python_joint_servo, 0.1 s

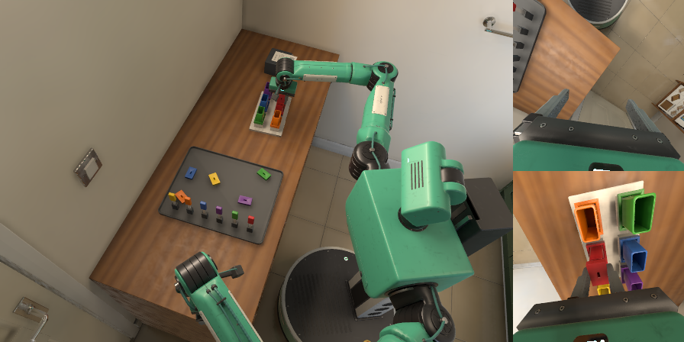R joints 83 116 -86 106 -99 89 -79, 264 -742 930, -7 -19 -98, 94 -34 0, 31. L joints 109 29 -92 87 106 -97 59, 617 117 1092, 0 0 -100, 0 100 0, 110. Torso joints 574. Base. Camera 558 349 2052, -11 -54 -84, -99 11 6
right.servo_j([1.452, 2.022, -1.501, 1.853, -1.736, 1.557, -1.385])
right.gripper.move(0.031)
left.servo_j([1.900, 0.500, -1.614, 1.525, 1.855, -1.698, 1.037])
left.gripper.move(0.110)
torso.move(0.574)
base.move(0.000, 0.000, 0.000)

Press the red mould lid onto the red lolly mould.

right.servo_j([1.454, 2.021, -1.504, 1.852, -1.738, 1.555, -1.385])
right.gripper.move(0.000)
left.servo_j([1.906, 0.498, -1.611, 1.520, 1.859, -1.704, 1.035])
torso.move(0.569)
